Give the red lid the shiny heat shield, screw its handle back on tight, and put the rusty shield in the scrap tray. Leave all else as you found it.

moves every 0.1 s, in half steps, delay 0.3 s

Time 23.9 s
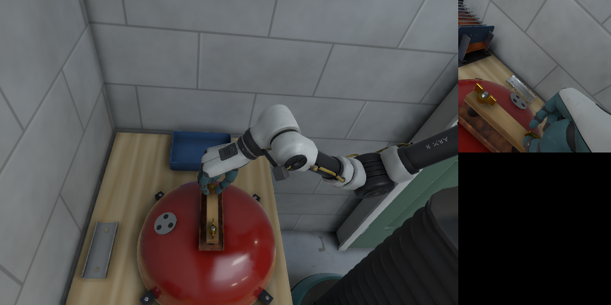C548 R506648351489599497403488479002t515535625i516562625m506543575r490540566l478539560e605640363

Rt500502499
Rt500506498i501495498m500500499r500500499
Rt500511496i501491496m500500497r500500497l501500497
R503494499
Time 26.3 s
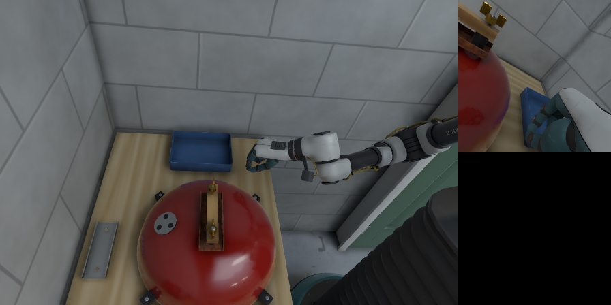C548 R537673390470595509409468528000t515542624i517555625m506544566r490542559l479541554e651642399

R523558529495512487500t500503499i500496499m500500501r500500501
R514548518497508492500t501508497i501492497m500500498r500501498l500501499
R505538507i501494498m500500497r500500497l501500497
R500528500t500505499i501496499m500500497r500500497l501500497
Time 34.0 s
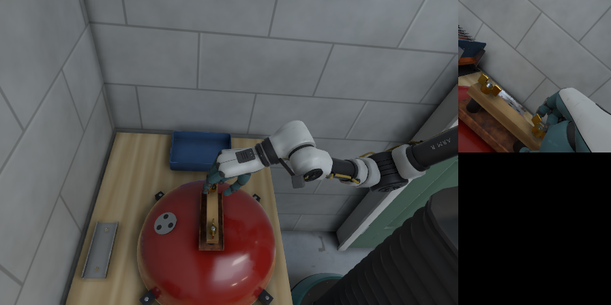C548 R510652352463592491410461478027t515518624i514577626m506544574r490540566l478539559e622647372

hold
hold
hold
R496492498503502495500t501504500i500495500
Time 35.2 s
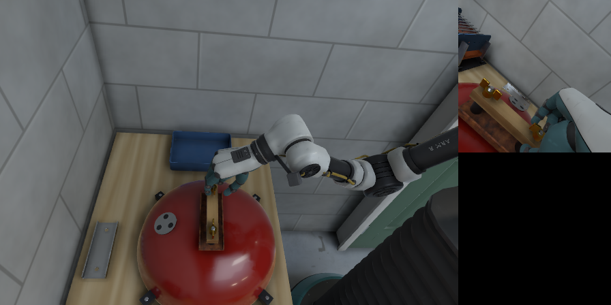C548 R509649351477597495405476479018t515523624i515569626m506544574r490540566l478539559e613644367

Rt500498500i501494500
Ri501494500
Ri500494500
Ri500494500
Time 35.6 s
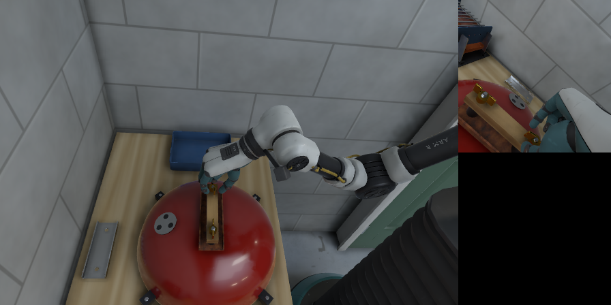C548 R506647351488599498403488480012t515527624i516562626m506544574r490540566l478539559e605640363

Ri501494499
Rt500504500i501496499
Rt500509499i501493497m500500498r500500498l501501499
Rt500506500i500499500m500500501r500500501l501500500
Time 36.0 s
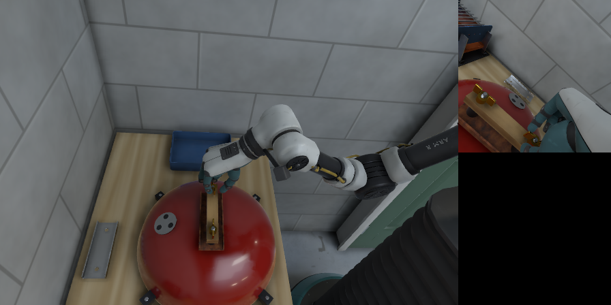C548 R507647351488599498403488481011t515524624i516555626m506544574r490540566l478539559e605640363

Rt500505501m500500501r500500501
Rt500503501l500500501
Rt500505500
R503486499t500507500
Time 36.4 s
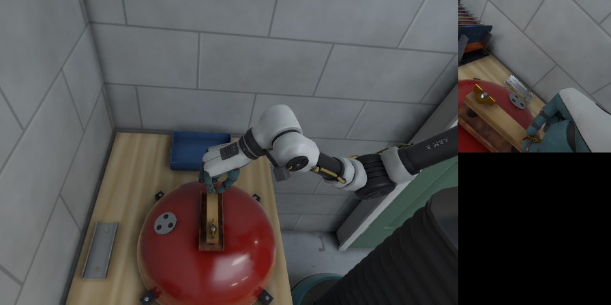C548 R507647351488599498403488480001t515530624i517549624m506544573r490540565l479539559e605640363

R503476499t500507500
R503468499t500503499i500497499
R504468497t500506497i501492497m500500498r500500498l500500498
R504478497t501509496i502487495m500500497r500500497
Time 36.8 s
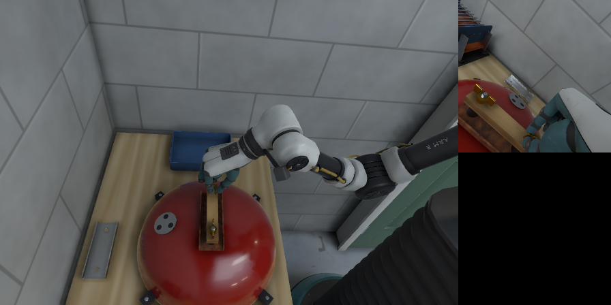C548 R507647351488599498403488480000t515534625i517551625m506544574r490540566l479539560e605640363

R503488499t501510496m500500497l501500497
Rt501511497m500500497r500500497l501501497
Ri502490496m500500497r500500497
Rm500500497r500500497l501500498
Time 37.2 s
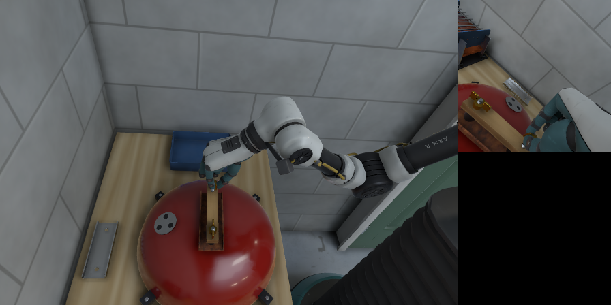C548 R507642351488599498403488481000t515536624i517550625m506544573r490540565l479539558e603639362

R508494506501502503500m500500497r500500497l500500498
R522490524500506504500
R538502545501512512500m500500497r500500497l500500498
R553526564501520521500
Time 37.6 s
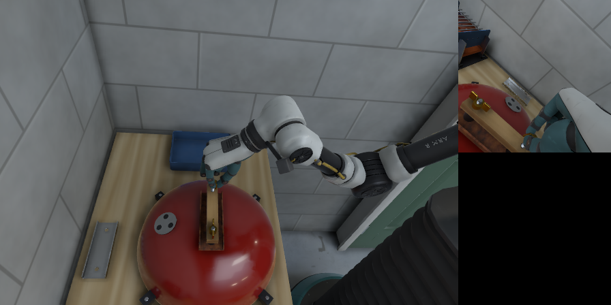C548 R507642351488599498403488481000t515536624i517550625m506544569r490540561l479540555e602639363

R562548573501526525500m500500497r500501498l500501498
R564558574500530527500
R561562570499532524500
R560566569498534521500m500501498r499501499l500501499
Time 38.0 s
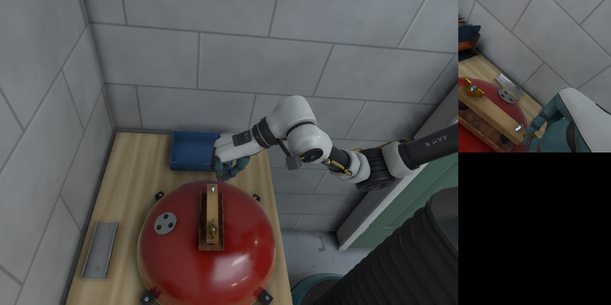C548 R512643359481598500403481488000t515536624i517550625m506544566r491540558l479540553e612643372

R558570568496534513500
R557574570495536506500
R552572570494538495500r500501499
R549572569494538486500
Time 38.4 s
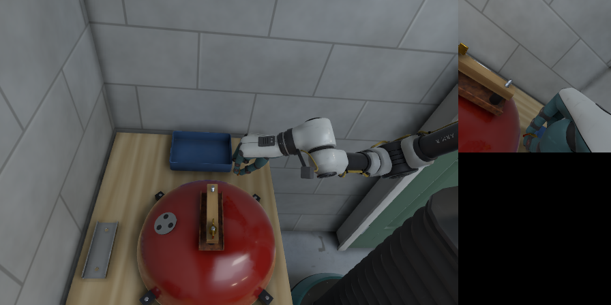C548 R524655374465594505407465509000t515536624i517550625m506544564r490541557l478541552e636647386

R544570564493534479500
R542572561493532474500
R537570556494528472500
R534572553495526473500
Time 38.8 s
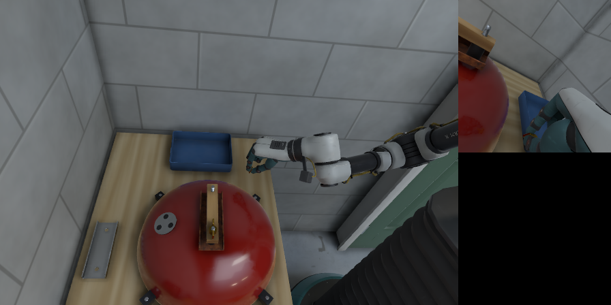C548 R535670388468594510412467533000t515536624i517550625m506545562r490542556l478542551e649644394

R529566541495520478500
R520560528496514485500
R511548514500508491500
R505536504
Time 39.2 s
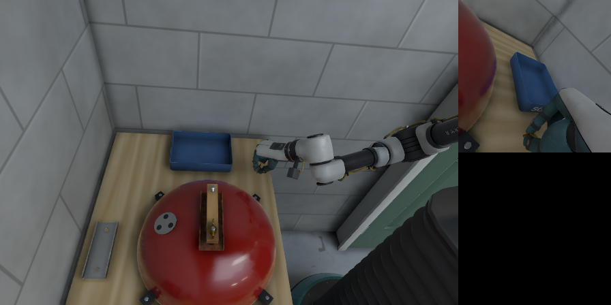C548 R544685400487599509416484551000t515536624i517550625m506545562r490542556l478542551e650642398

R501522498
R499508497500500500500
R499500497
hold
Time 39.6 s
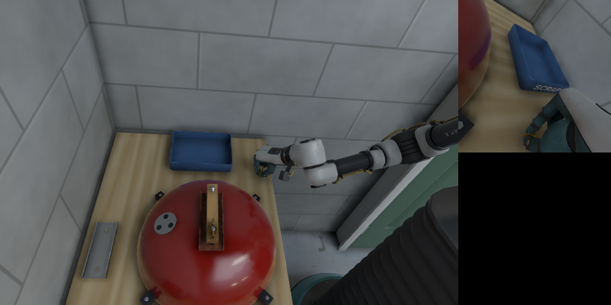C548 R547696404495600508419491557000t515536624i517550625m506545562r490542556l478542551e650644396

R501498498
Rt502508497i501492497
Rt500503499i500497499
Rt500499500i500501500
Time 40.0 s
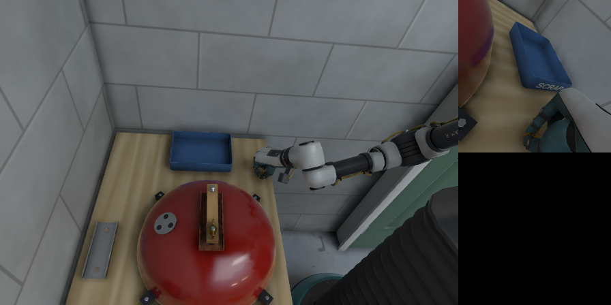C548 R547697404495600508419491557000t515536624i517550625m506545562r490542556l478542551e650644395

Rt500497500i500503500
Rt500495500i500505500
Rt500483500i498521500m500499505r500500503l500499504
Rt500483500i498523500m500499507r500499504l500499503
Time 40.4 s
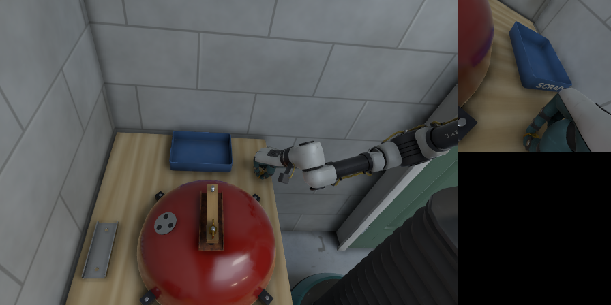C548 R547697404495600508419491557000t515535624i517551625m506545562r490542556l478542551e650644395

Rt500489500m500499505r500498507l501498506
Rm500500506r500500504l500499503
Rm500500505r500500504l500500503
Rm500500505r500500502l500500502
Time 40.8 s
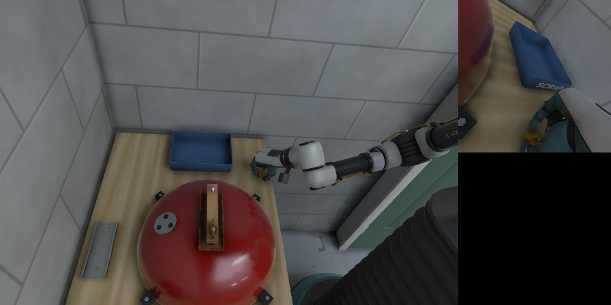C548 R547697404495600508419491557019t515522625i516568625m506544567r490542558l478541554e650644395

Rr500500502
R499494497r500500502
R498474495499498502500l501500501
R495450488500496504500r500499501
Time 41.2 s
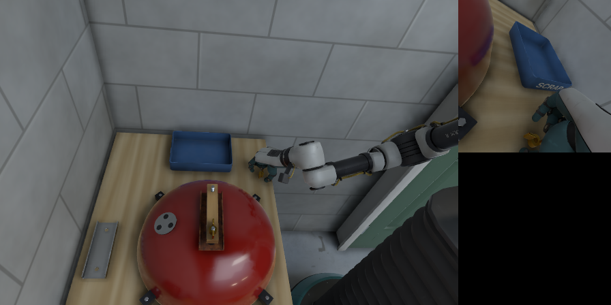C548 R547697404495600508419491557027t515518624i515576625m506544574r490541564l478540558e650644395

R490434466502488510500r500499501
R484430441501478516500
R480432428503472521500
R478438427504468524500
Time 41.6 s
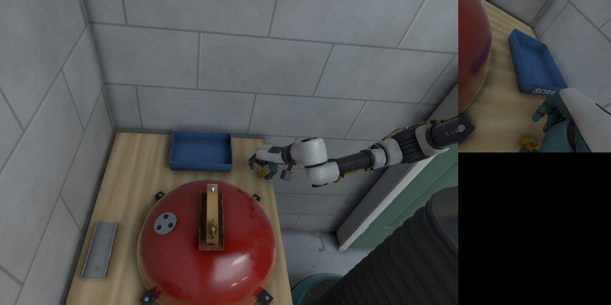C548 R546691402492599508418489556027t515518624i515576625m506544574r490541566l479540559e650643397

R477444429506466523500
R479448429507466521500
R478448431507464517500
R478448431509462513500
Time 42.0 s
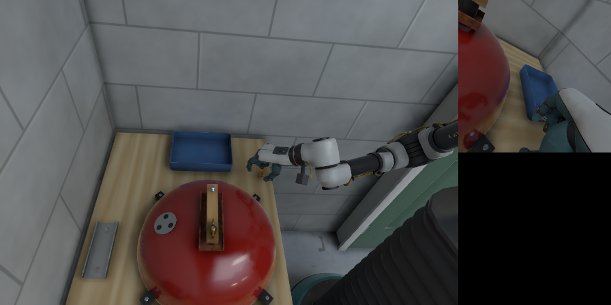C548 R542678389477597508411476538027t515518624i515576625m506544574r490540566l479540559e652644394

R476450430509462509500
R474450430510462507500
R474448427507460504500
R474448427507460499500
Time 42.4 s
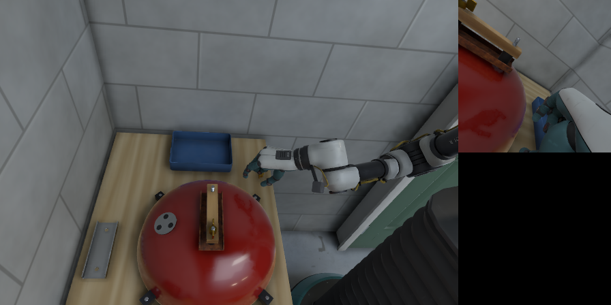C548 R537668376465593507408464514027t515518624i515576625m506544574r490540566l479540559e653647388

R474448427504460495500
R472448426503458495500
R472450426498458495500
R471448423495460496500
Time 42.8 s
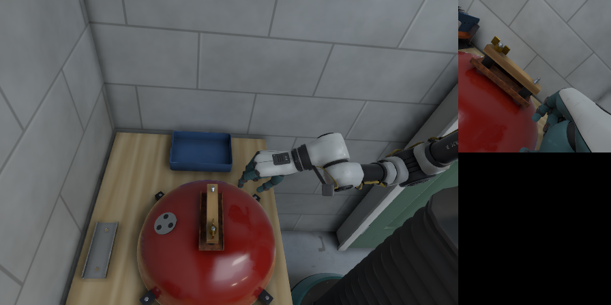C548 R531659362463593502408463487027t515518624i515576625m506544574r490540566l479540559e646650381

R470450421493462496500
R470452416492464498500
R472462421491470500500
R476472430492476503500
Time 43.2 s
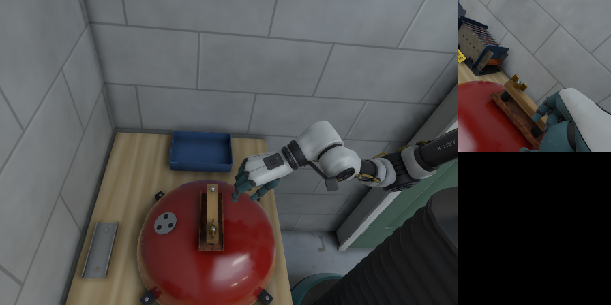C548 R525649347467594491414466463027t515518624i515576625m506544574r490540566l479540559e632649376

R483490449495482502500
R491504464496488503500
R495508482
hold
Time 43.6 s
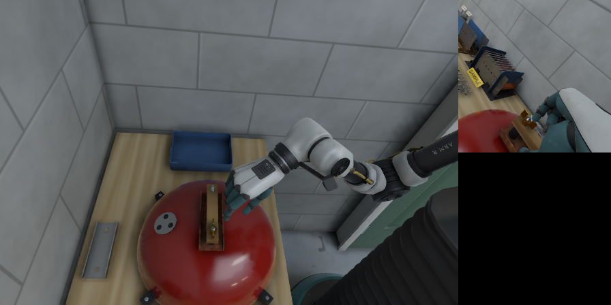C548 R519643332469593480423463448027t515518624i515576625m506544574r490540566l479540559e620648366

hold
R503496499
hold
R504502500
R505514503502500501500
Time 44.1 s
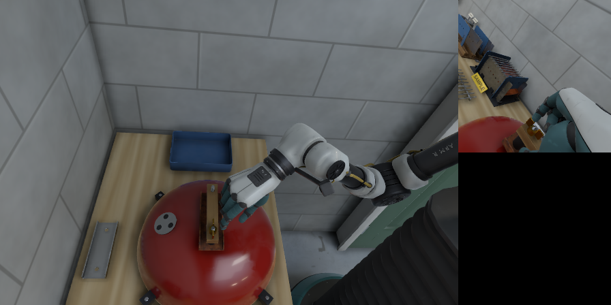C548 R518645329469593478425462446027t515518624i515576625m506544574r490540566l479540559e619647363

R505524507
R505530513
R500528518
R495522524
R486514524
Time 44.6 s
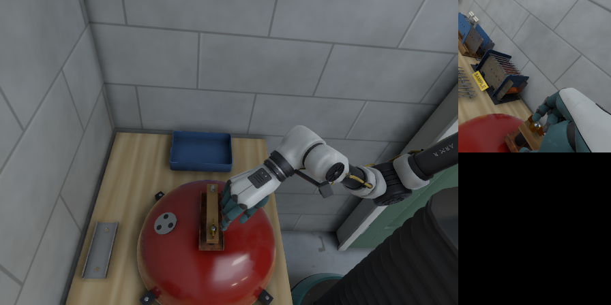C548 R519647330469593478425462446027t515518624i515576625m506544574r490540566l479540559e620648364

R477504520
R467498508
R461496494
R462496477
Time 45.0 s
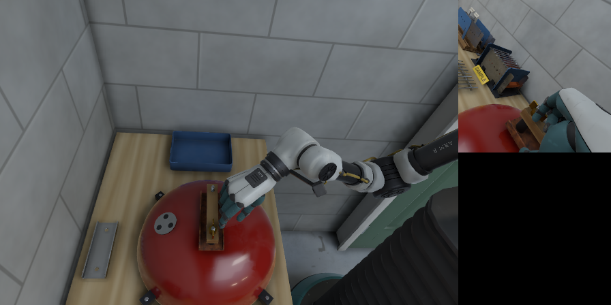C548 R518652334469593478425462446027t515518624i515576625m506544574r490540566l479540559e622648370

R473498460
R494498453i499504501
R518498453
R539496470i500504501
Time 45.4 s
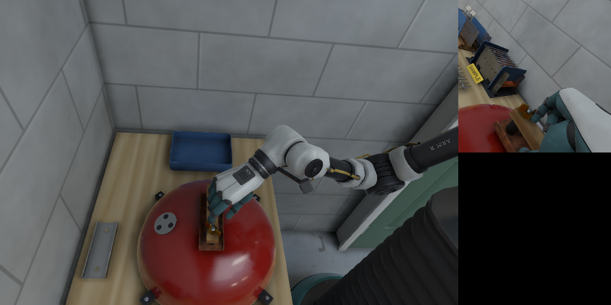C548 R511652335469592478425462446025t515518624i516573625m506544574r490540566l479540559e616646368

R551496492
R546496516i501499500
R532498536
R507498544i501495500
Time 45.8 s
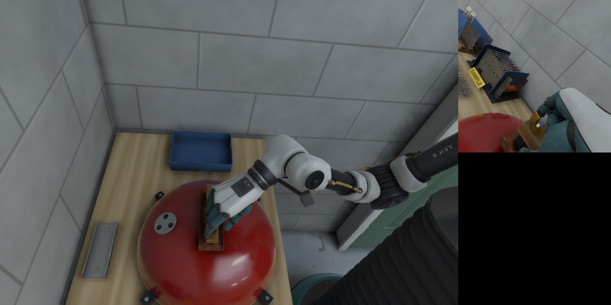C548 R512653327469593478425462446028t515518624i514578626m506544574r490540566l479540559e617647359

R483496543i500493499
R464496527i499494499
R453496506i498496499
R459496480
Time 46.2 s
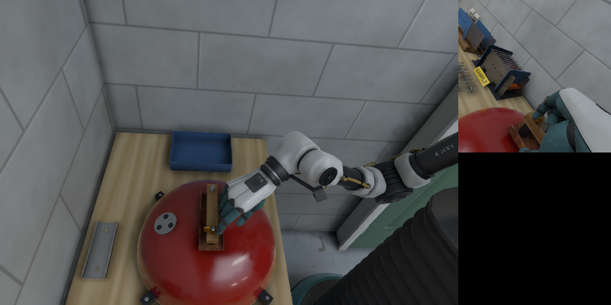C548 R518652332469593478425462445029t515518624i516580626m506544574r490540566l479540559e622648367

R473498460
R497498452i499503500
R520498454i500504501
R540498468i500504501
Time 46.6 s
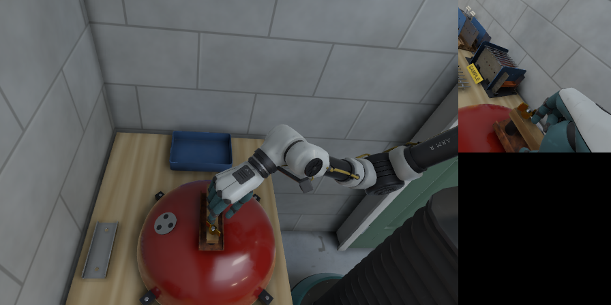C548 R510652335469592478425462446025t515518624i515571625m506544574r490540566l479540559e616645368

R551496492i501502500
R546496516
R531496537
R505496545i501496500
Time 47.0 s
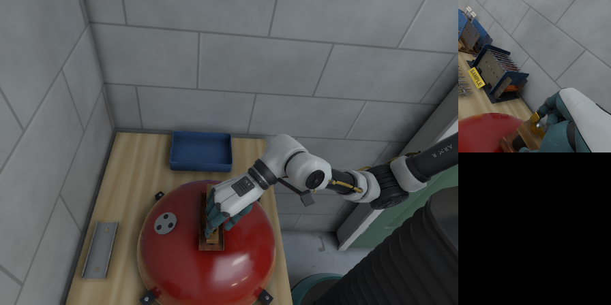C548 R512652327469593478425462446027t515518624i514577626m506544574r490540566l479540559e617647359

R482496542i501495500
R463498524i500495500
R454498504i499496500
R460496478
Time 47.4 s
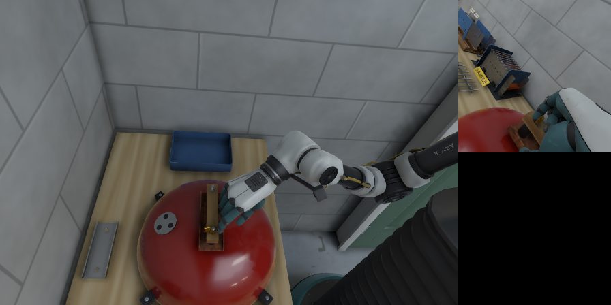C548 R518652332469593478425462446028t515518624i515579625m506544574r490540566l479540559e621648367

R474496458i498502500
R497498452
R522498455i499506500
R541498471
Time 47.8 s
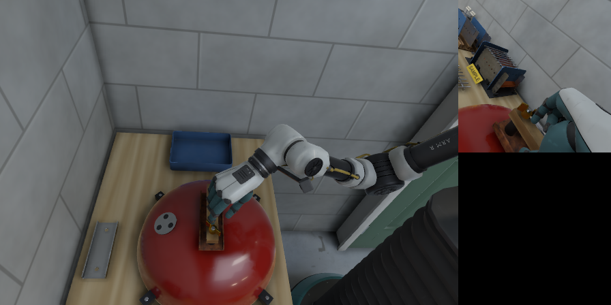C548 R510652335469592478425462446024t515518624i516570625m506544574r490540566l479540559e615645368

R551496492i501502500
R545496518
R528496538
R505496545i501496500
